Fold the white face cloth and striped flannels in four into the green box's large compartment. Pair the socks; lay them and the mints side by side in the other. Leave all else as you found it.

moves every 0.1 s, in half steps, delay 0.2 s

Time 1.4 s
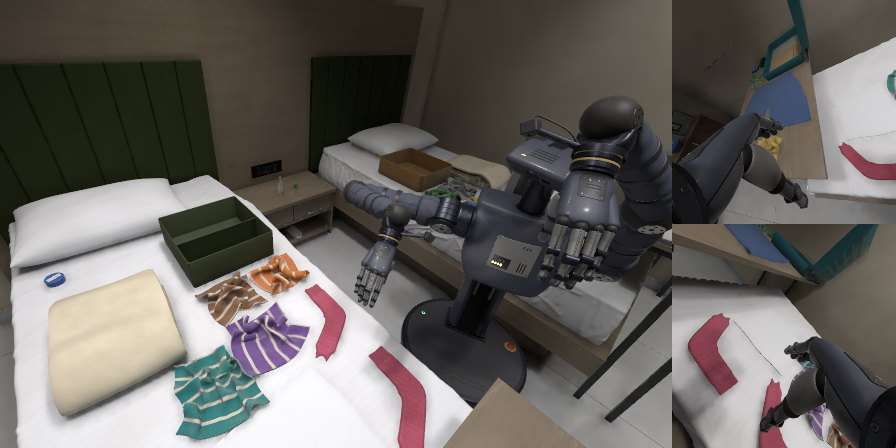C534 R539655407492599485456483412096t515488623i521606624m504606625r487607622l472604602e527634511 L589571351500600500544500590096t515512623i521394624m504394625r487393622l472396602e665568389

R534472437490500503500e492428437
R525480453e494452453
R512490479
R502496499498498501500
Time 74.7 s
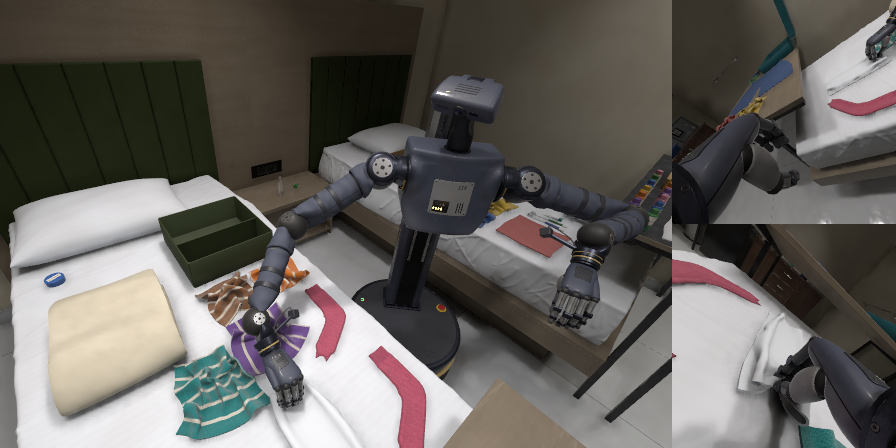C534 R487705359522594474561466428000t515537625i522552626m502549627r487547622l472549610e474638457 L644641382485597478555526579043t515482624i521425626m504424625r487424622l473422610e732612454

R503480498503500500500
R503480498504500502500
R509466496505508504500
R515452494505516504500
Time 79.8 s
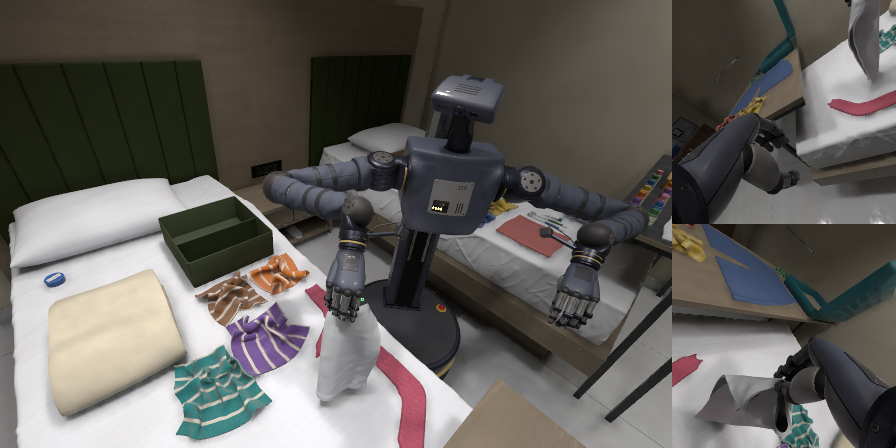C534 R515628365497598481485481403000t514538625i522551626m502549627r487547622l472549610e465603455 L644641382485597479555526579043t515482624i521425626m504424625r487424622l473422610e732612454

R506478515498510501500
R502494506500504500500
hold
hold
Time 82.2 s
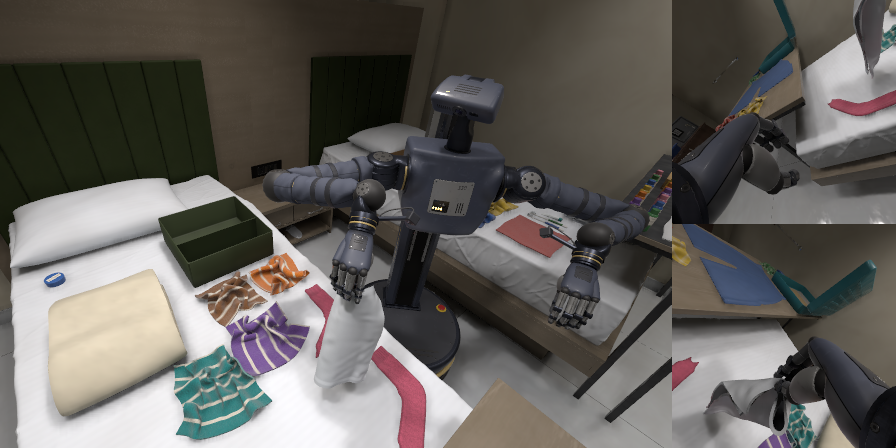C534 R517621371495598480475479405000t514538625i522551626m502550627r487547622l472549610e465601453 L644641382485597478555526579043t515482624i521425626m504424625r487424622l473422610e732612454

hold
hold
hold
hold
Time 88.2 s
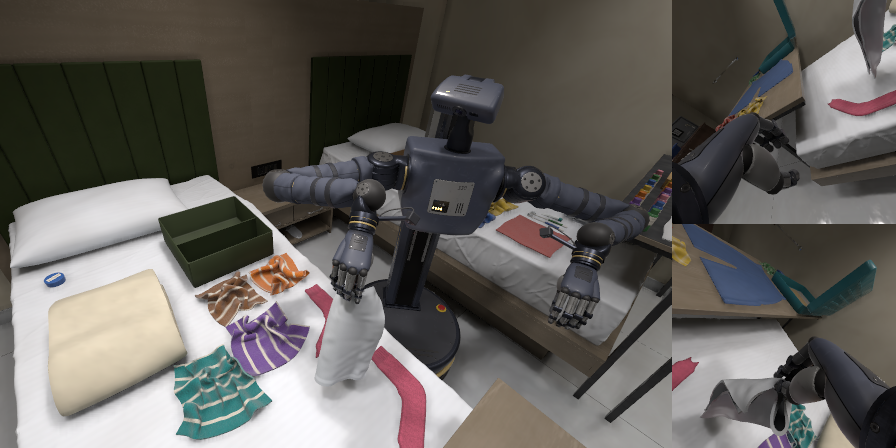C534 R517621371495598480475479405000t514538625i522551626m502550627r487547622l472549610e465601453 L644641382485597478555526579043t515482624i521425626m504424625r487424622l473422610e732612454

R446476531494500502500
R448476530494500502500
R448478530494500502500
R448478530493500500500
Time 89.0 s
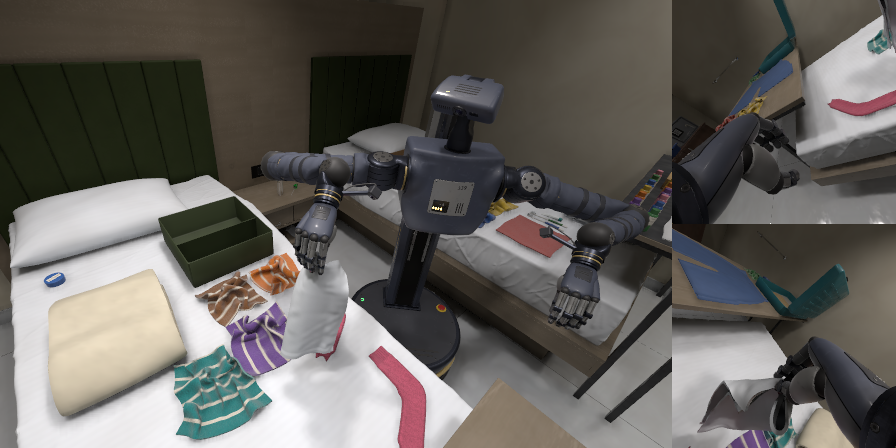C534 R495612383493595471476470408000t514538624i522551626m502550627r487547622l472549610e459598482 L644641382485597479555526579043t515482624i521425626m504424625r487424622l473422610e732612454

R448478530494500502500
R448478530494500502500e508498556
R448476530494500502500e509504555
R449476531493500500500
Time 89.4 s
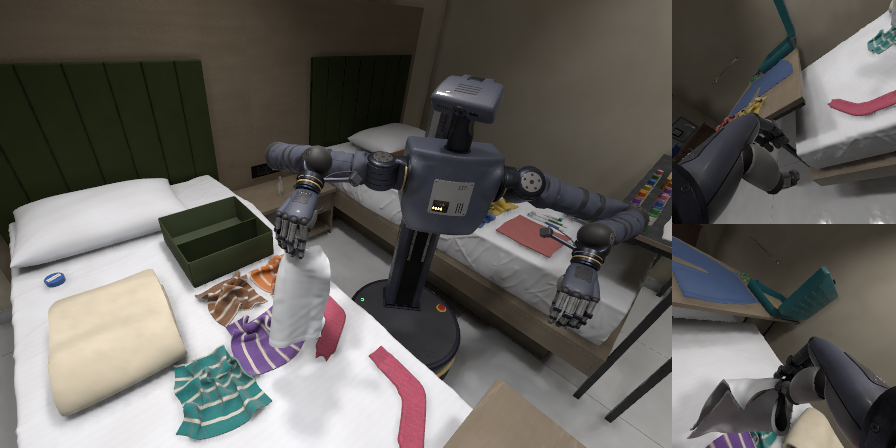C534 R484607389491594466477465409000t514538624i522551626m502550627r487547622l472549610e460596496 L644641382485597479555526579043t515482624i521425626m504424625r487424622l473422610e732612454

R449478531493500500500
R448476530494502502500
R451478527494502502500
R470488516
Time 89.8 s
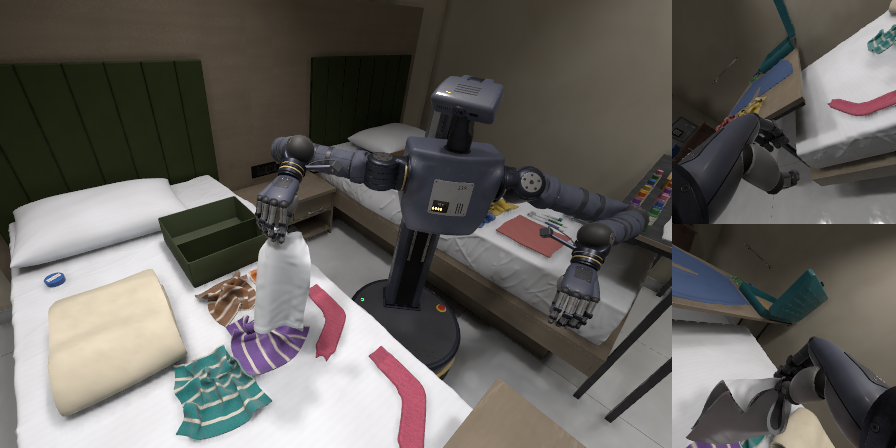C534 R474602395491592462477461411000t514539624i522551626m502550627r487547622l472549610e462596508 L644641382485597479555526579043t515482624i521425626m504424625r487424622l473422610e732612454

R490496507498500501500
hold
hold
hold
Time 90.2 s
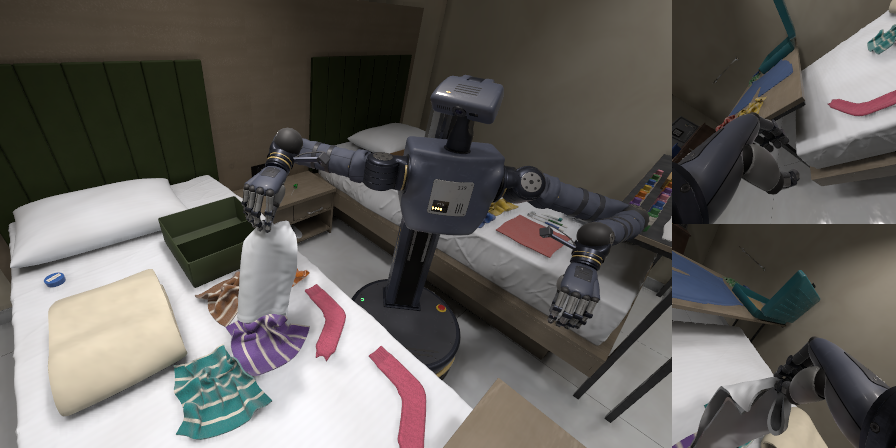C534 R466599399489591459477458412000t514539624i522551626m502550627r487547622l472549610e464596514 L644641382485597478555526579043t515482624i521425626m504424625r487424622l473422610e732612454

hold
hold
hold
B500500503
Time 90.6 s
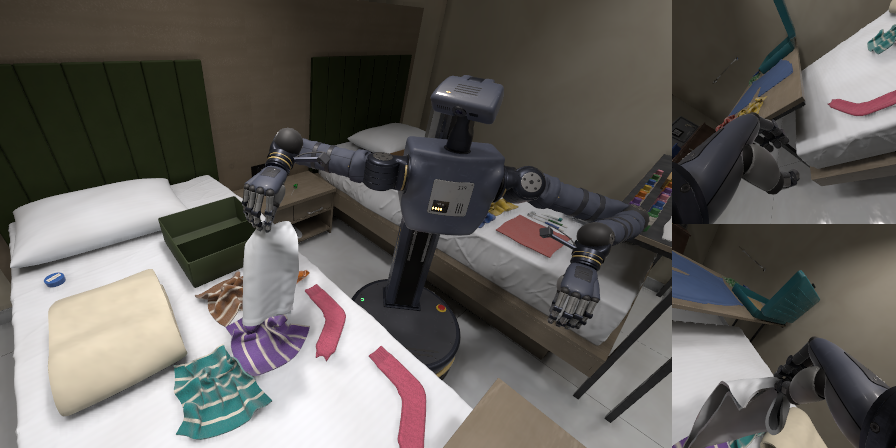C534 R466599399489591459477458412000t514539624i522551626m502550627r487547622l472549610e464596514 L644641382485597478555526579043t515482624i521425626m504424625r487424622l473422610e732612454

B500500513
B500500528
R503500498 L503500500 B500500543
Rt507542476 B500500555
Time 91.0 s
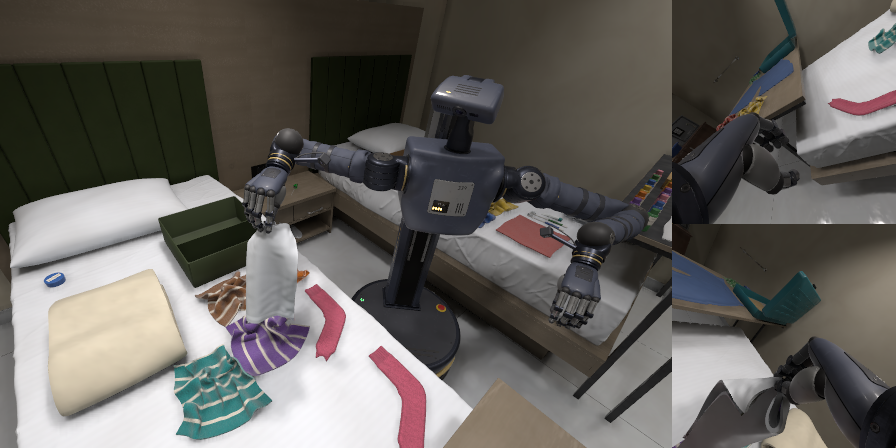C534 R467599398490591459478458412000t514539624i522551626m502550627r487547622l472549610e464596512 L646641383485597478554526580043t515482624i521425626m504424625r487424622l473422610e733612456

R503498498 B500500564
R502498499500498500500 L501500502 B500500570
B500500572
R500500500 B500500570
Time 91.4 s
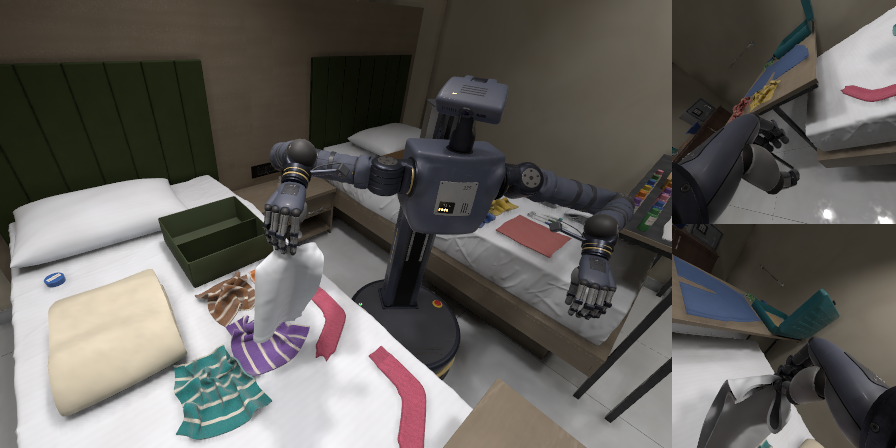C534 R485599378496591458492458410000t514539624i522551626m502550627r487547622l472549610e463596490 L663641391489597476541526588043t515482624i521425626m504424625r487424622l473422610e738612478

B500500564
B500500555
B500500543
B500500530
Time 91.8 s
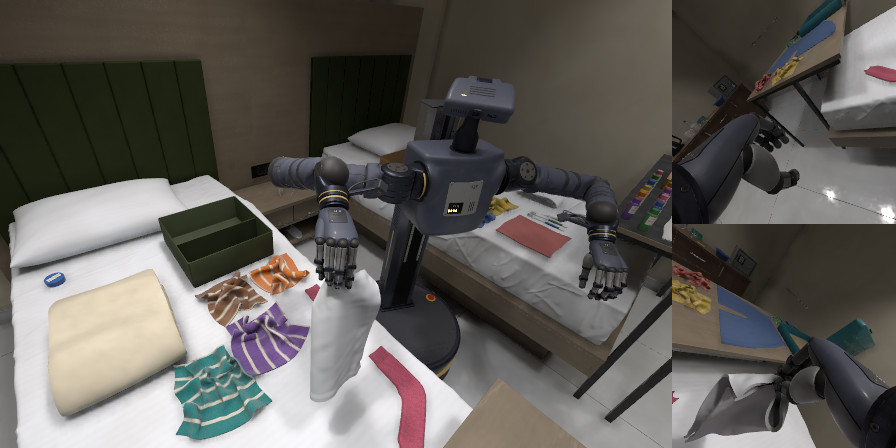C534 R513599356506591458512458410000t515539624i522552626m502549627r487547622l472549610e468596462 L684641407494597474521526594043t515482624i521425626m504424625r487424622l473422610e739612508

R497500502 L499500498 B500500515
L498500497 B495500504
B485500499
B472500499
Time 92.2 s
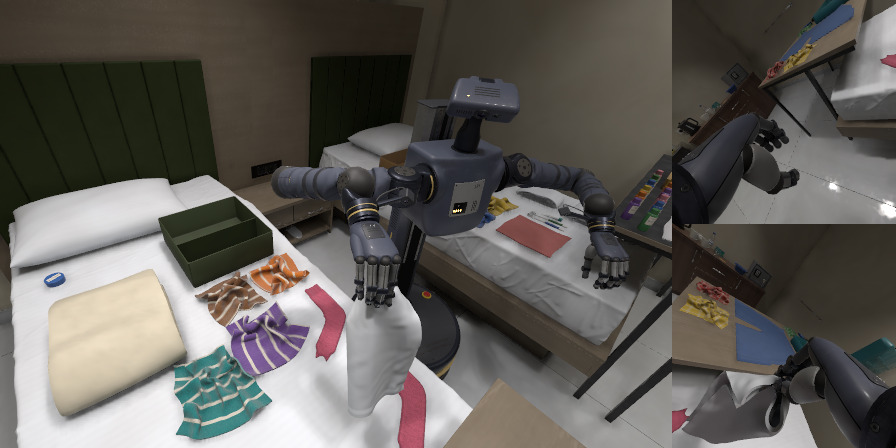C534 R527599349510591459521458412000t515539624i522552626m502549627r487547622l472549610e472596449 L693641416497596474512526596043t515482624i521425626m504424625r487424622l473422610e737612521

R496494508 B459500499
B449500500
B442500500
B438500500
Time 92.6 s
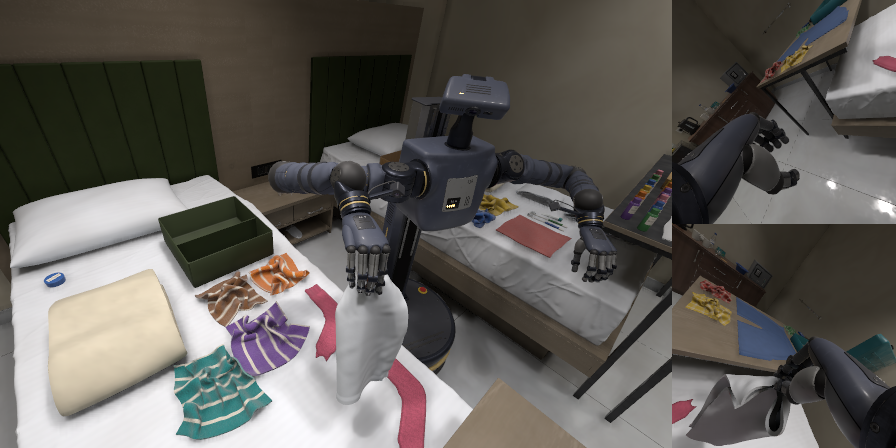C534 R522599359510591459521458412000t515539624i522552626m502549627r487547622l472549610e467596460 L688641426497597474512526596043t515482624i521425626m504424625r487424622l473422610e733613531

B438500500
B441500500
B448500500
B457500500
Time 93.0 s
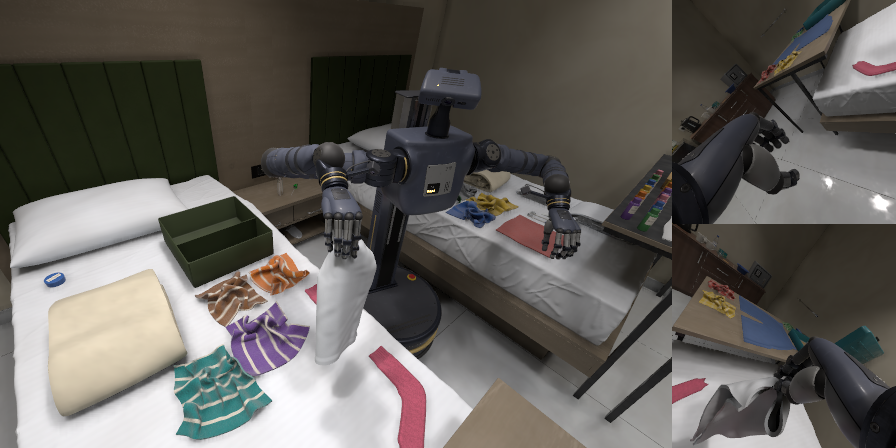C534 R511599384510591459520458412000t515539624i522552626m502549627r487547622l472549610e457596484 L678641450497597474512526596043t515482624i521425626m504424625r487424622l473422610e723613555

B468500500
B481500500
B493500499
B500500494
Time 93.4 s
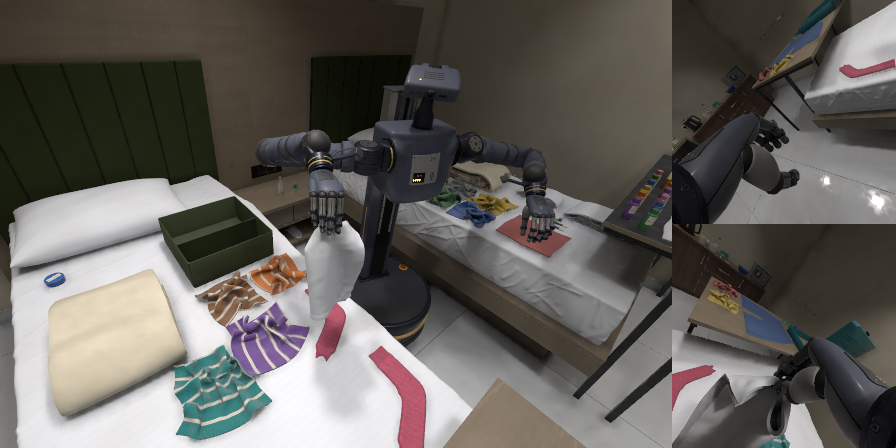C534 R504598402510590458520457412000t515539624i522552626m502549627r487547622l472549610e450596502 L670641468497596474512526596043t515482624i521425626m504424625r487424622l473422610e716612573

B501500484
B500500474
R495498503500502500500 B500500465
B500500457
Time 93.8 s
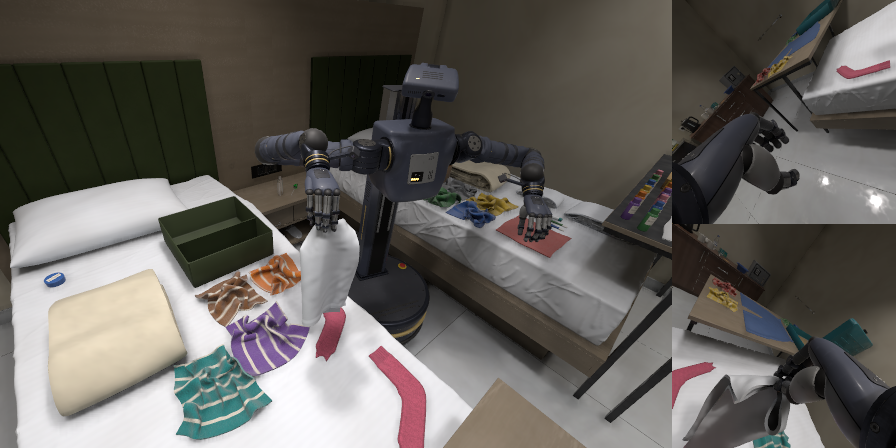C534 R501599404509591459519458411000t515539624i522552626m502549627r487547622l472549610e448596506 L668641467496597474514526595043t515482624i521425626m504424625r487424622l473422610e715612571

R500502500 L499500498 B500500448
L499500498 B500500441
B501500435
R497498502 B500500431
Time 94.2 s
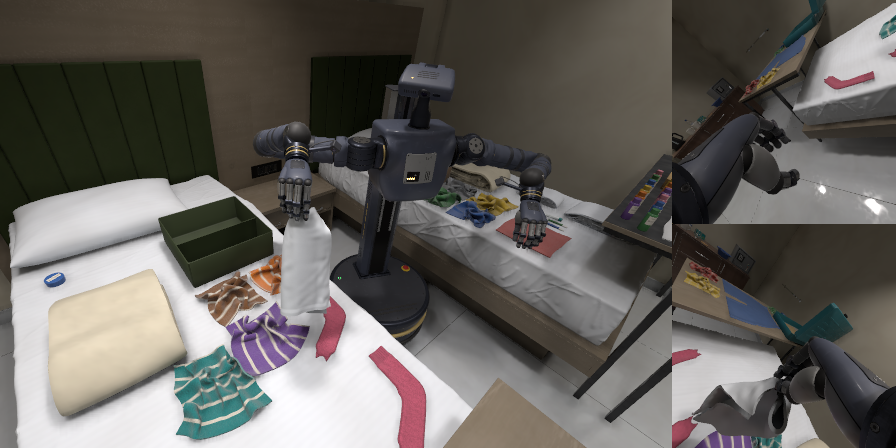C534 R482599415503591458507458410000t515539624i522552626m502550627r487547622l472549610e444596523 L657641457493597475526526593043t515482624i521425626m504424625r487424622l473422610e717613554

L499500498 B500500426
B500500422
B500500420
B500500419
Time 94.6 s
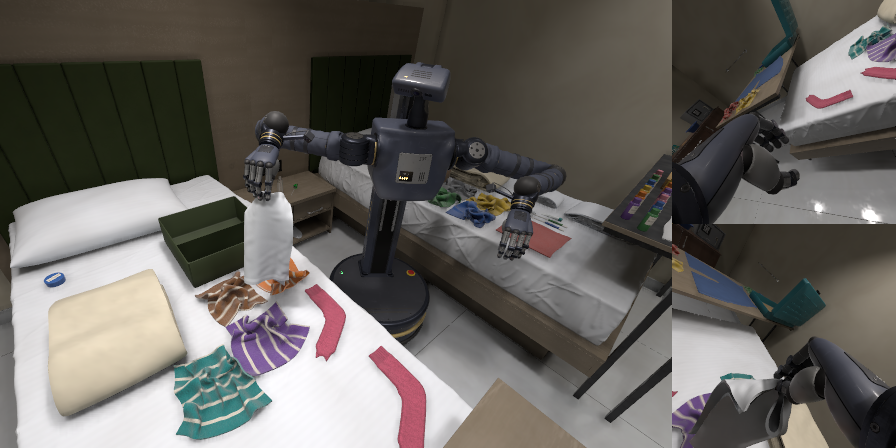C534 R456599438494591458488458410000t514539624i522552626m502550627r487547622l472549610e441596551 L635641442488597477545526585043t515482624i521425626m504424625r487424622l473422610e714613524

R501500502 B500500419
B500500420
B500500422
B500500425
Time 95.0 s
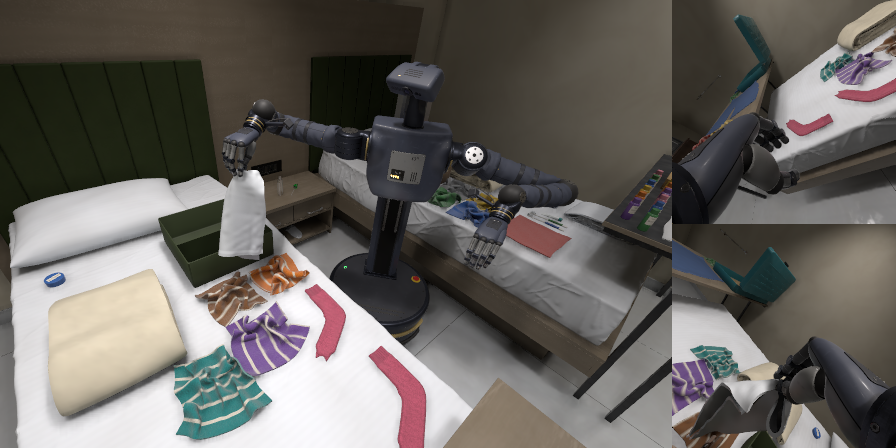C534 R432599471484591461466458416000t514539624i522551626m502550627r487547622l472549610e445596584 L606641431483597481564526572043t515482624i521425626m504424625r487424622l473422610e703613491

B500500430
B500500435
B500500441
B500500448
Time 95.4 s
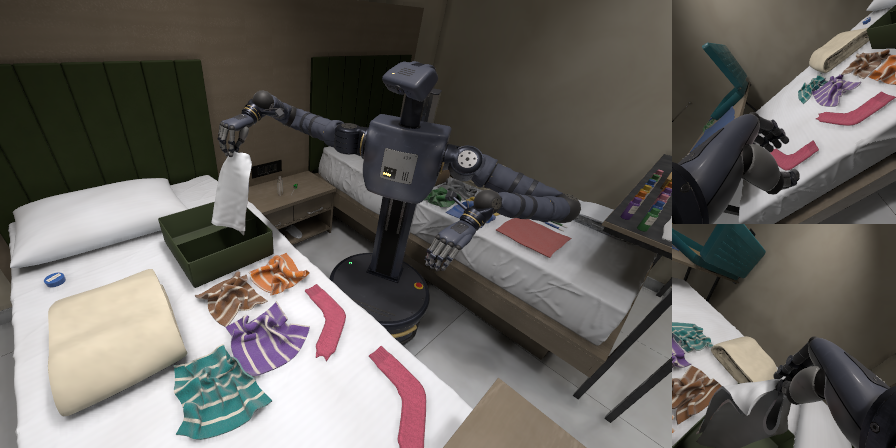C534 R418599502477591465450458424000t513539624i522551626m502550627r487547622l472549610e456596613 L581641427479597484578526558043t515482624i521425626m504424625r487424622l473422610e686613464

R500498497 B500500457
L503500500 B500500465
B500500474
R502500499 B500500483
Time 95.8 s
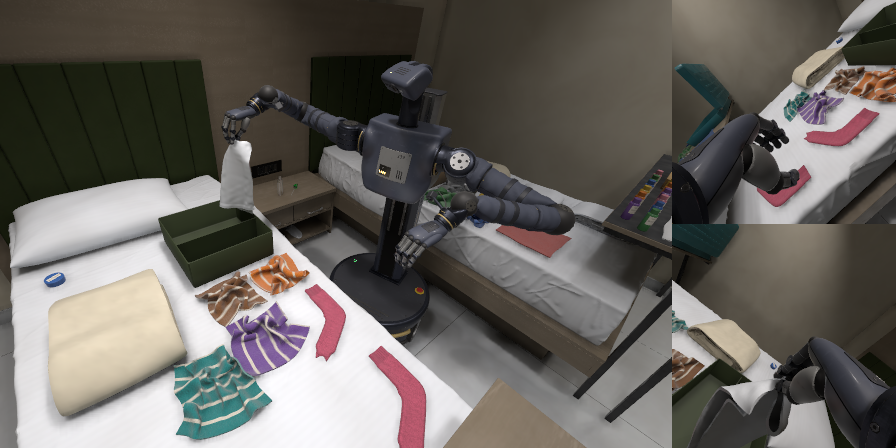C534 R412599532471591470437458435000t513539624i522551626m502551628r487547622l472549610e467596632 L558641428477597489587526542043t515482624i521425626m504424625r487424622l473422610e671613448

R500500497 L502500499 B500500492
R500500497 B507500498
L502500499 B522500500
B537500500
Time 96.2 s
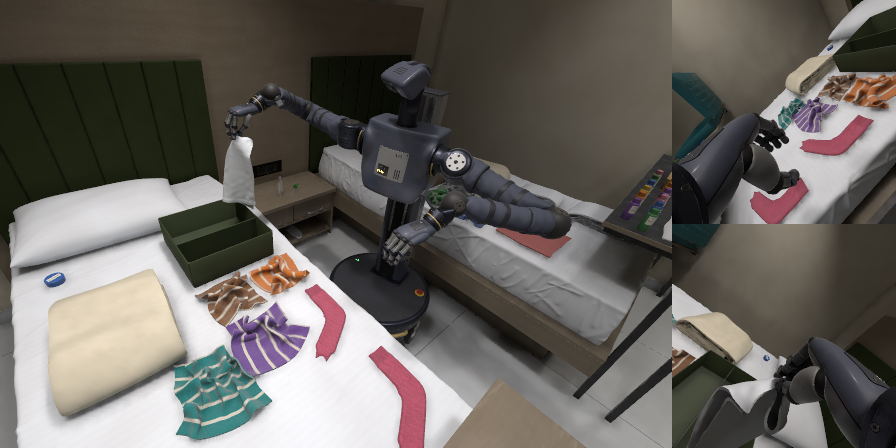C534 R411599541469591471433458439000t513539624i522551626m502551628r487547622l472549610e471596638 L552641430476597490589526537043t515482624i521425626m504424625r487424622l473422610e665613443

B544500500
B543500500
B533500500
B517500500
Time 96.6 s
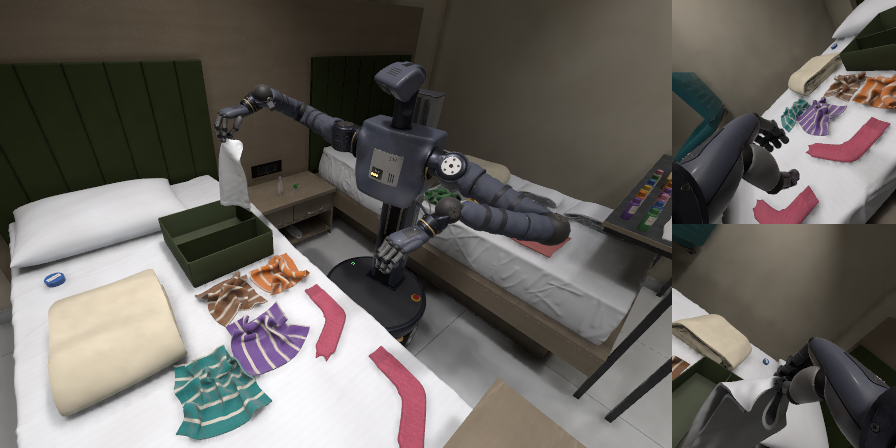C534 R404599532469591471433458439000t513539624i522551626m502551628r487547622l472549610e463596627 L545641421476596490589526537043t515482624i521425626m504424625r487424622l473422610e657612432

hold
hold
hold
hold
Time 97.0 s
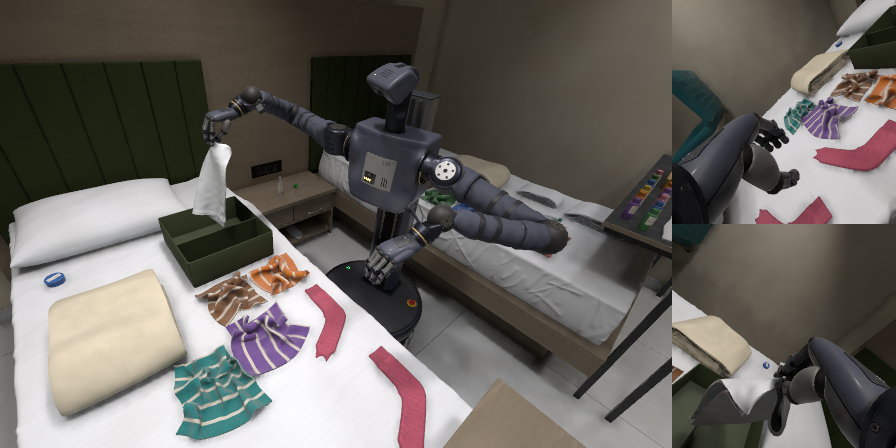C534 R397599522469591472433458439000t513539624i522551626m502551628r487547622l472549610e458596620 L538641411476597490589526537043t515482624i521425626m504424625r487424622l473422610e651612425

hold
hold
hold
hold
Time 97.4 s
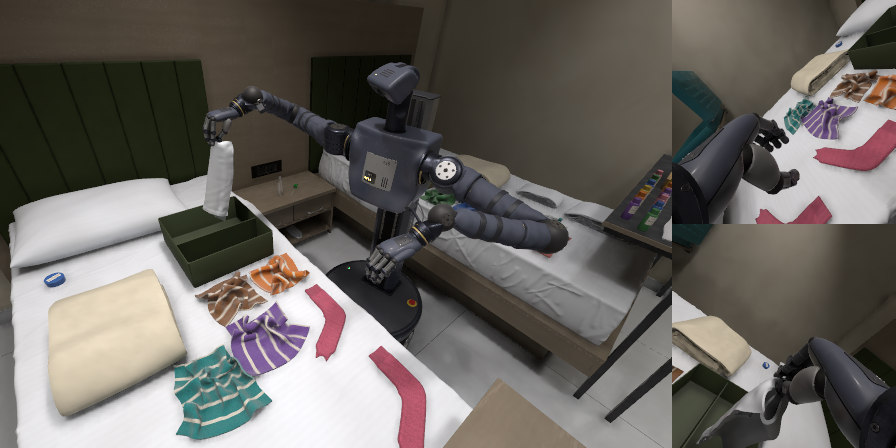C534 R397599523469591472433458439000t513539624i522551626m502551628r487547622l472549610e458596620 L538641412476597490589526537043t515482624i521425626m504424625r487424622l473422610e651612425

hold
hold
hold
hold
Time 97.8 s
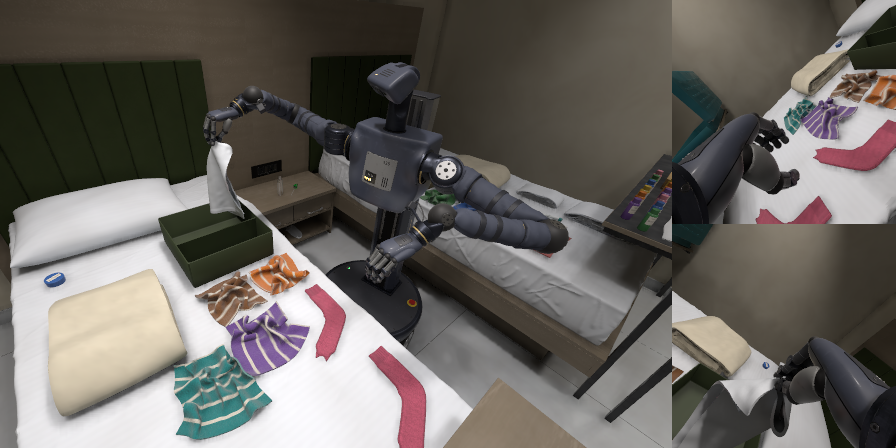C534 R397599523469591471433458439000t513539624i522551626m502551628r487547622l472549610e458596620 L538641412476597490589526537043t515482624i521425626m504424625r487424622l473422610e651612425

hold
hold
hold
hold
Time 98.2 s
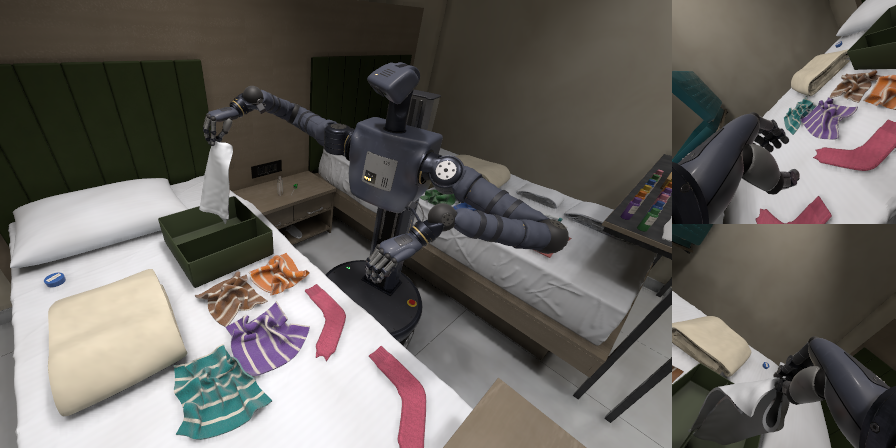C534 R397599523469591471433458439000t513539624i522551626m502551628r487547622l472549610e458596620 L538641412476597490589526537043t515482624i521425626m504424625r487424622l473422610e651612425

hold
R490500497 L472486520500502500500
R481502491502502499500 L446474541500504500500
R476504487 L433468547500504500500
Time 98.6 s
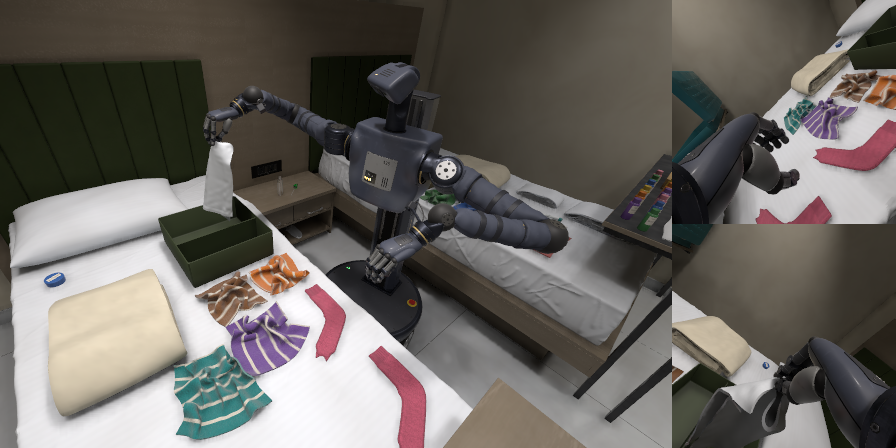C534 R397599523469591471433458439000t513539624i522551626m502551628r487547622l472549610e458596620 L538641412476597490589526537043t515482624i521425626m504424625r487424622l473422610e651612425

R476504487502500496500 L433468547500504500500
R479502491 L434468549500504500500
R480502492502502499500 L437468549500506500500
R479502491 L436468548
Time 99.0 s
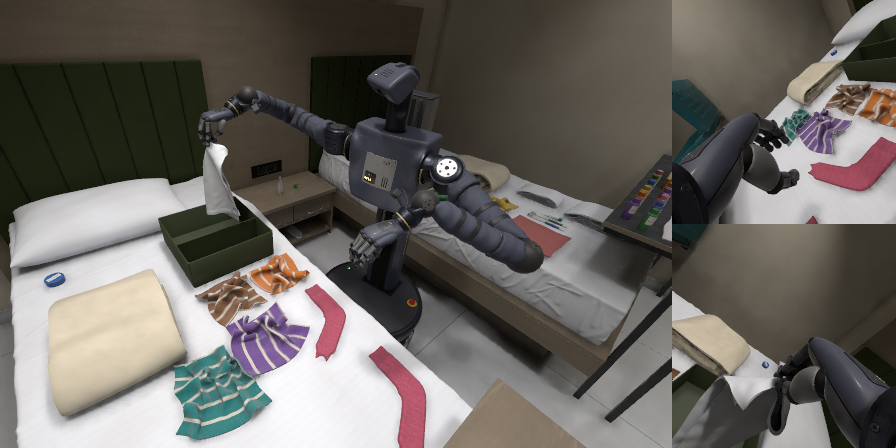C534 R393599521470592473432460438000t513539624i522551626m502551628r487547622l472549610e454596617 L525635421475596491590526535043t515482624i521425626m504424625r487424622l473422610e632625415

R478502489502502499500 L435468546500504500500
R479502491 L436468548500504500500
R479502491502500499500 L436468548500506500500
R479500491502500499500 L436468548
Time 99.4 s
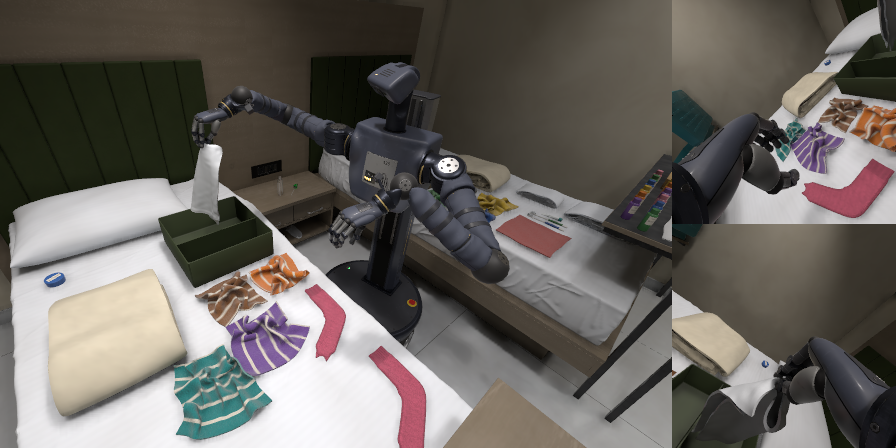C534 R388600519471592474431461439000t513539624i522551626m502551628r487547622l472549610e450596614 L511628432475597492591526532043t515482624i521425626m504424625r487424622l473422610e607628409

R480502489502502499500 L436468548500504500500
R479502491502502499500 L436468548500506500500
R479502491500502497500 L436468548
R479502491 L437468547498504501500e418466516
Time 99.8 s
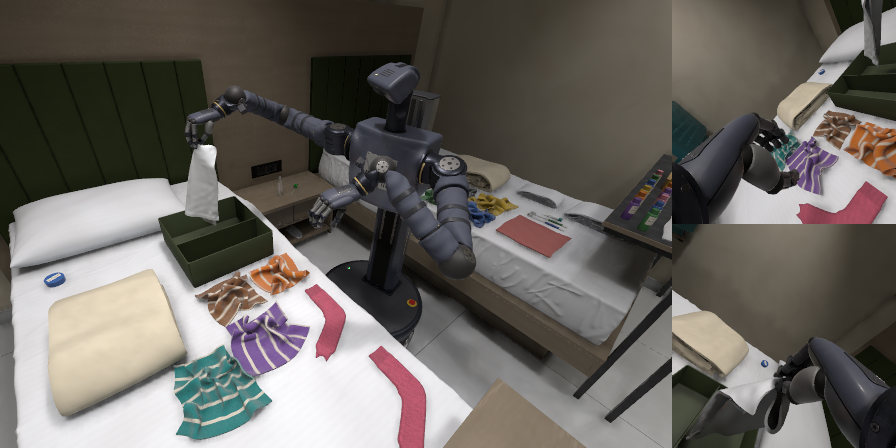C534 R384600517472593475431463439000t513539624i522551626m502551628r487547622l472549610e447596610 L497621442476597493592526529043t515482624i521425626m504424625r487424622l473422610e583624408

R479502488502500499500 L437468547498504501500e422464521
R480502489503500498500 L436468548501504502500e429462521
R479502491503502498500 L436470548501506502500e441444517
R479502491 L437468547e441444524
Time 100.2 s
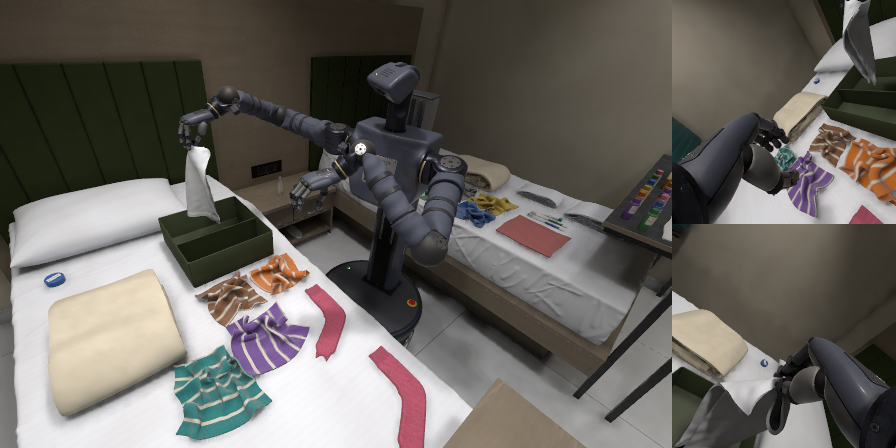C534 R379601514473593476430464439000t513539624i522551626m502551628r487547622l472549610e443596606 L483614452475597493593526525043t515482624i521425626m504424625r487424622l473422610e564617412

R480500489502502499500 L437466547500504500500e438454534
R480502489e486500480 L436468548501504502500
R478504489502500499500 L436470548501506502500
R478502489502500499500e491508487 L436470548e452452539
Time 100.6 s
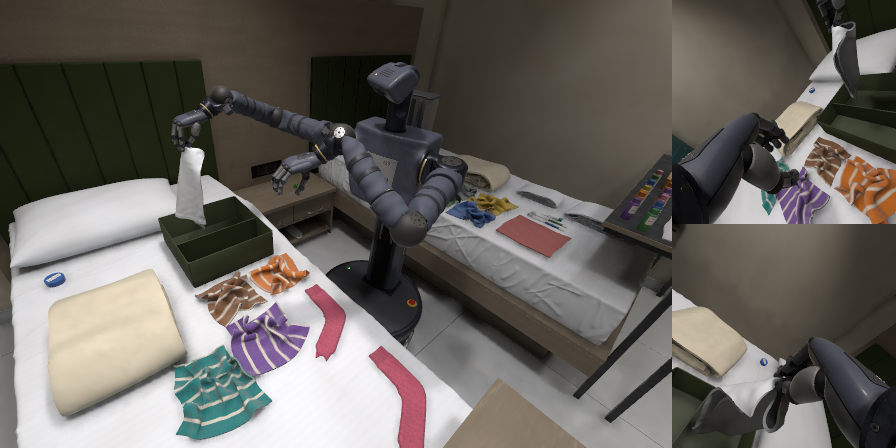C534 R374602512475594478428467439000t513539624i522551626m502551628r487547622l472549610e440597602 L469607463476597494594525522043t515482624i521425626m504424625r487424622l473422610e551606418

R479500491502502499500e487502478 L437466547498504501500e464422533
R481500491502502499500e487502478 L439466548500504503500e474408536
R481500491502502499500 L442468543501504502500e481412535
R488500494 L464480525e490444524
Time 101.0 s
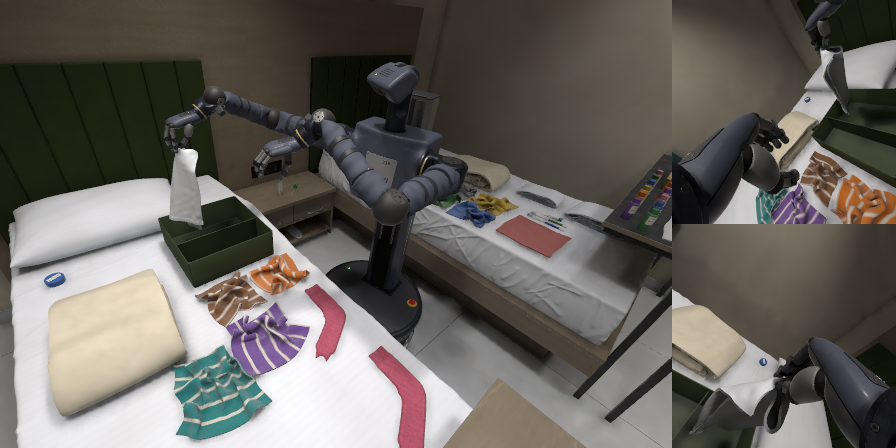C534 R370602510475595479428468439000t513539624i522551626m502551628r487547622l472549610e437598597 L456602472475597495595525519043t515482624i521425626m504424625r487424622l473422610e540595426

hold
R502498499500500500500
hold
hold
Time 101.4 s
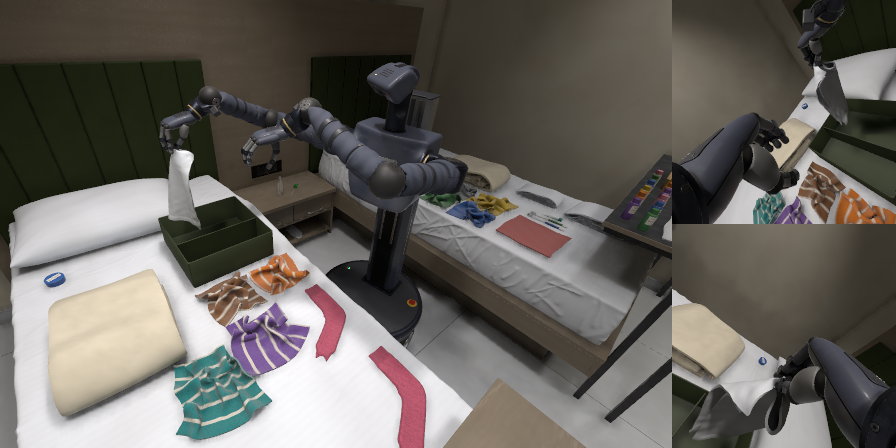C534 R366603509476595480427469439000t513539624i522551626m502551628r487547622l472549610e435598594 L446596480475597495595525517043t515482624i521425626m504424625r487424622l473422610e537582432

hold
R500500500 L500500500
hold
hold
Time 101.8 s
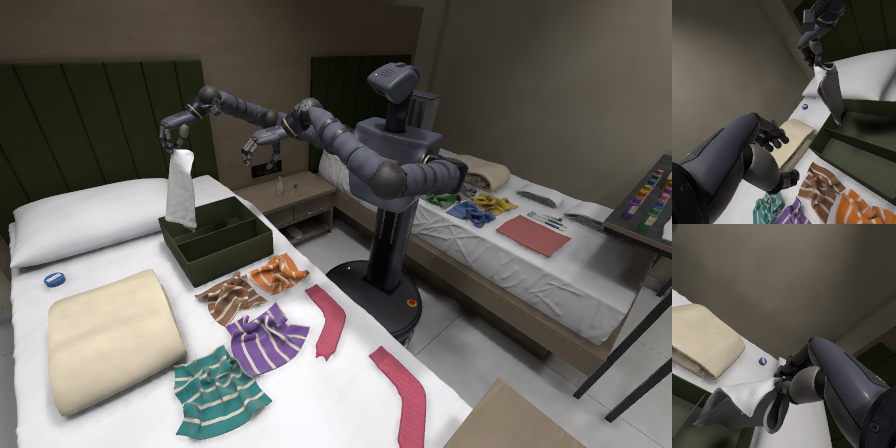C534 R367603509476595480427469439000t513539624i522551626m502551628r487547622l472549610e435598594 L447596479475597496595525517043t515482624i521425626m504424625r487424622l473422610e537582431

hold
hold
hold
hold
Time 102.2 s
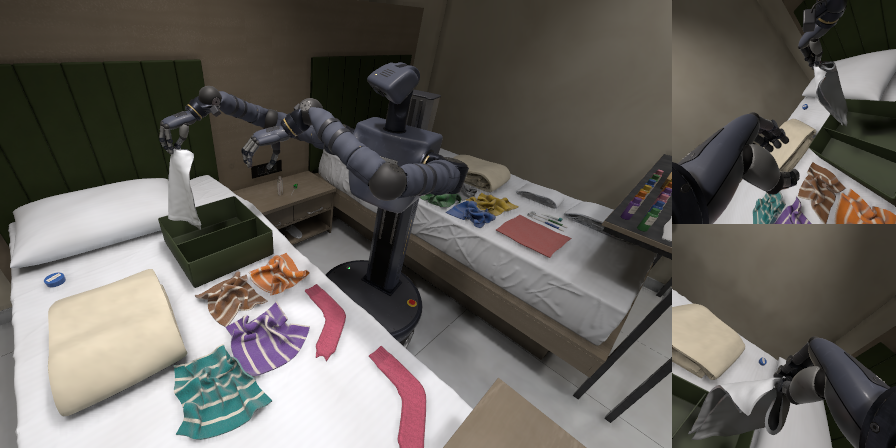C534 R367603509476595480427469439000t513539624i522551626m502551628r487547622l472549610e435598594 L447596479475597496595526517043t515482624i521425626m504424625r487424622l473422610e537582431

hold
hold
hold
hold
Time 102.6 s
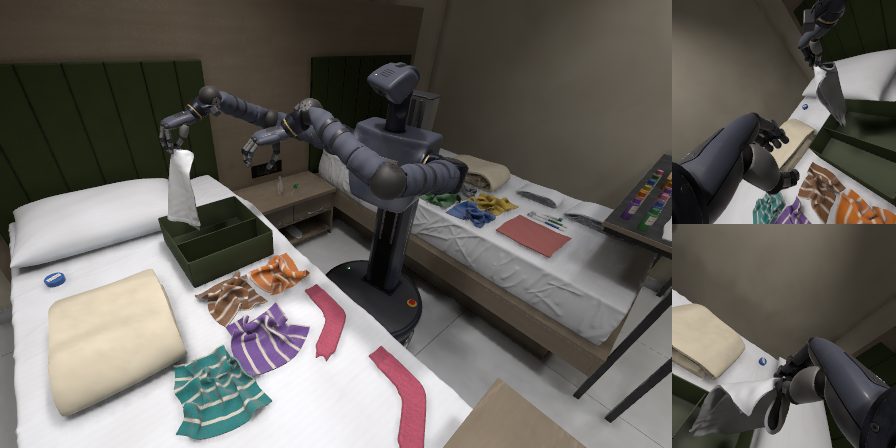C534 R367603509476595480427469439000t513539624i522551626m502551628r487547622l472549610e435598594 L447596479475597496595526517043t515482624i521425626m504424625r487424622l473422610e537582431

hold
hold
hold
hold
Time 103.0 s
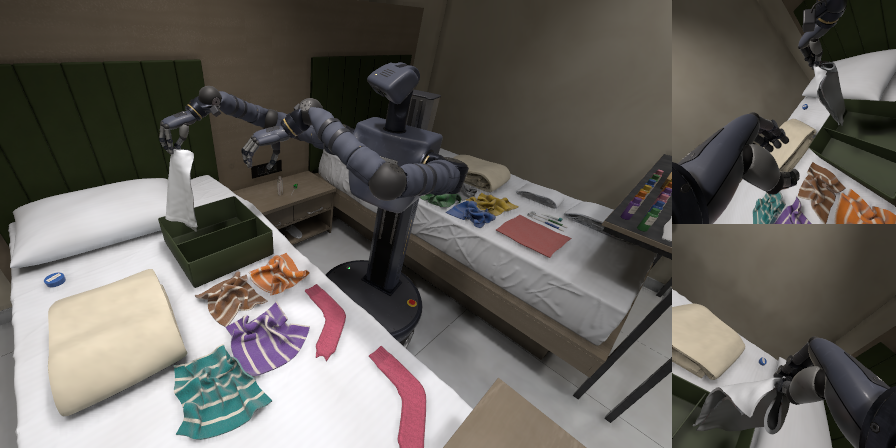C534 R367603509476595480427469439000t513539624i522551626m502551628r487547622l472549610e435598594 L446596479475597496595526517043t515482624i521425626m504424625r487424622l473422610e537582431

hold
hold
hold
hold
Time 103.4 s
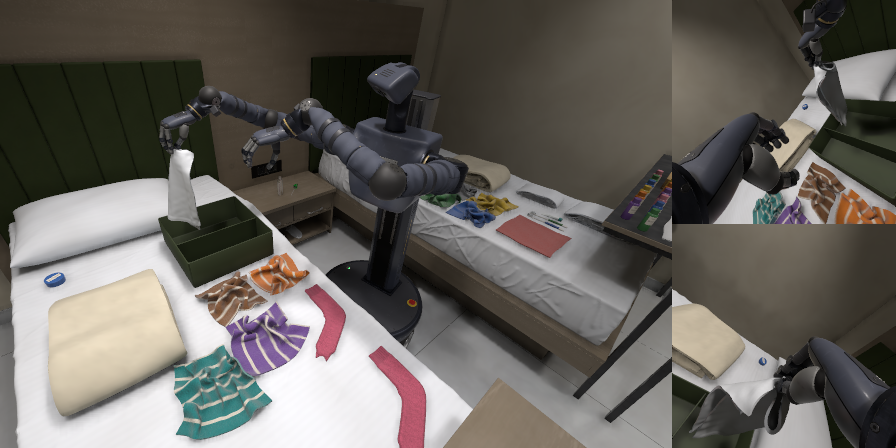C534 R367603509476595480427469439000t513539624i522551626m502551628r487547622l472549610e435598594 L446596479475597496595526517043t515482624i521425626m504424625r487424622l473422610e537582431

hold
hold
hold
hold
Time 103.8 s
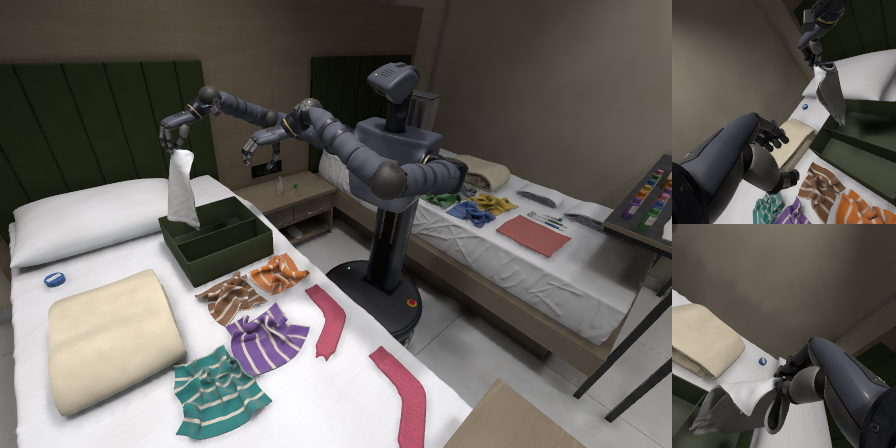C534 R367603509476595480427469439000t513539624i522551626m502551628r487547622l472549610e435598594 L446596479475597496595526517043t515482624i521425626m504424625r487424622l473422610e537582431

hold
hold
hold
hold
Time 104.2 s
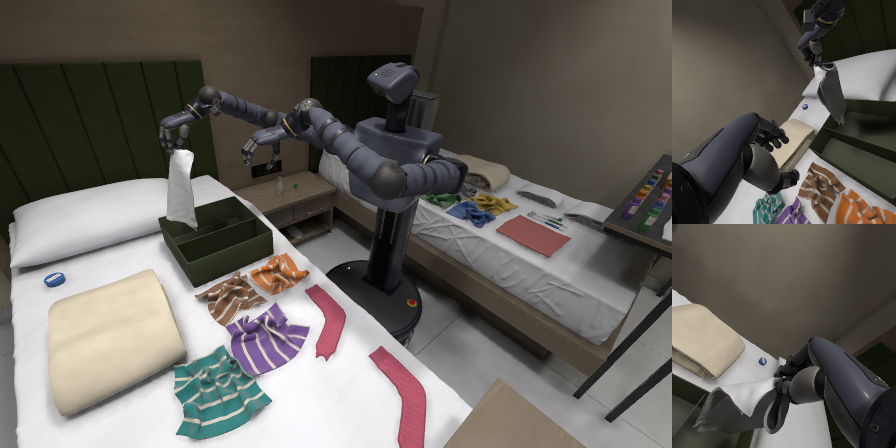C534 R367603509476595480427469439000t513539624i522551626m502551628r487547622l472549610e435598594 L446596479475597496595526517043t515482624i521425626m504424625r487424622l473422610e537582431

hold
hold
hold
hold
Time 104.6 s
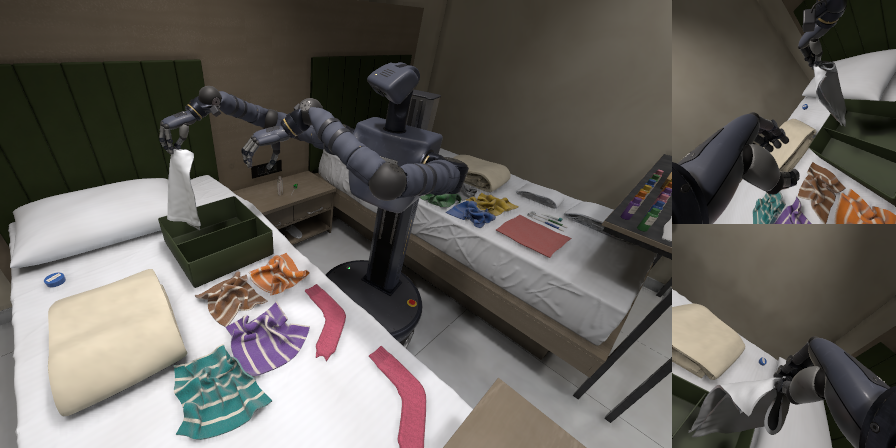C534 R367603509476595480427469439000t513539624i522551626m502551628r487547622l472549610e435598594 L446596479475597496595526517043t515482624i521425626m504424625r487424622l473422610e537582431

hold
hold
hold
hold
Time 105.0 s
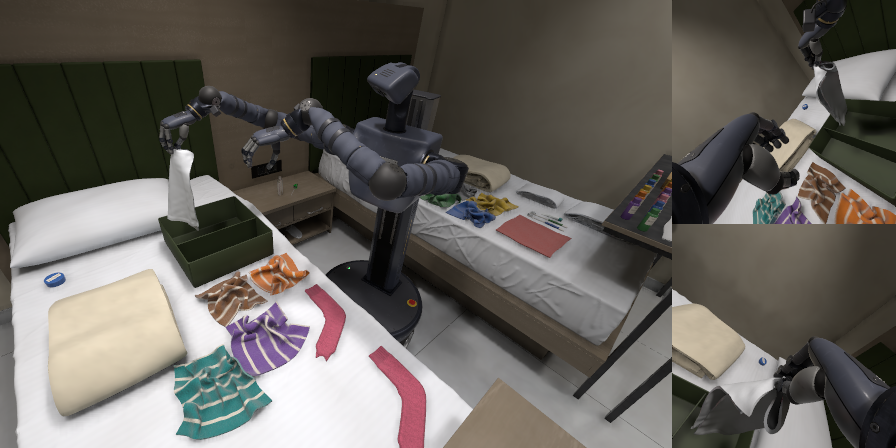C534 R367603509476595480427469439000t513539624i522551626m502551628r487547622l472549610e435598594 L446596479475597496595526517043t515482624i521425626m504424625r487424622l473422610e537582431

hold
hold
hold
hold
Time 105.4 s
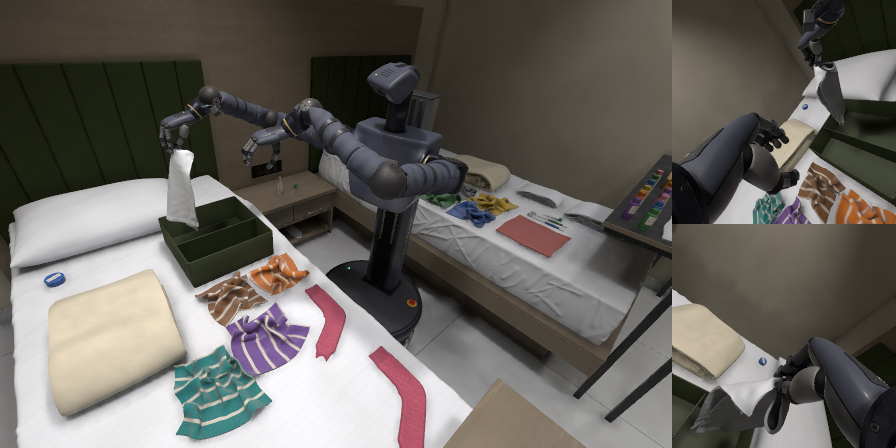C534 R367603509476595480427469439000t513539624i522551626m502551628r487547622l472549610e435598594 L446596479475597496595526517043t515482624i521425626m504424625r487424622l473422610e537582431

hold
hold
hold
hold
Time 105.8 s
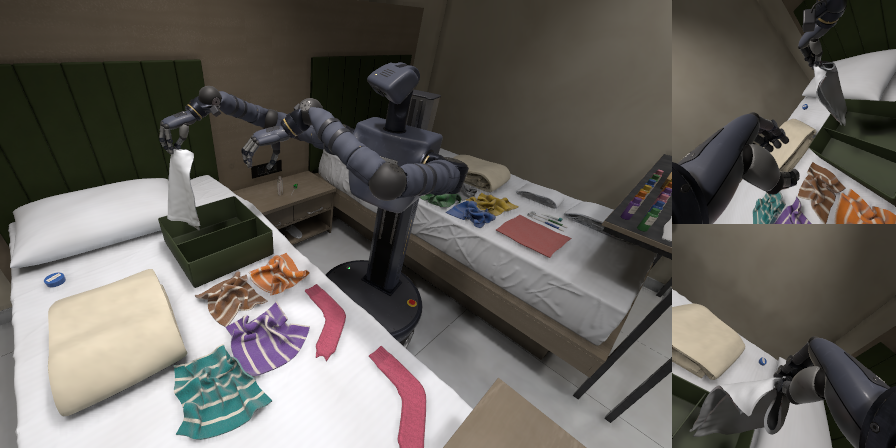C534 R367603509476595480427469439000t513539624i522551626m502551628r487547622l472549610e435598594 L446596479475597496595526517043t515482624i521425626m504424625r487424622l473422610e537582431

hold
hold
hold
hold
